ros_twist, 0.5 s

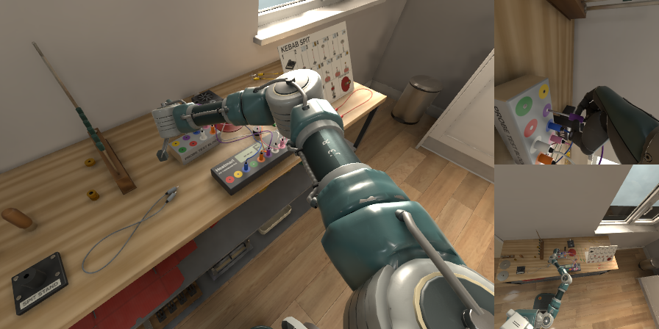R 766 -175 109, 38 -67 -64, 87 49 0, 2, tips 17 34 106, 19 56 108, 6 45 63, -10 43 56, -22 42 51. Base. Camera 122 -42 599, 56 -33 -76, -51 -86 0

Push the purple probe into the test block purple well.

twist: {linear: {x: 0.003, y: -0.003, z: -0.007}, angular: {x: 0.00, y: 0.00, z: 0.00}}
gripper: {position: 0.000}
thumb: {thumb_x: 0.000, thumb_y: 0.000, thumb_z: 0.000}
index: {index_x: 0.000, index_y: 0.000, index_z: 0.000}
middle: {middle_x: 0.000, middle_y: 0.000, middle_z: 0.000}
ring: {ring_x: 0.000, ring_y: 0.000, ring_z: 0.000}
little: {little_x: 0.000, little_y: 0.000, little_z: 0.000}
cmd_vel: {linear: {x: 0.000, y: 0.000}, angular: {z: 0.000}}
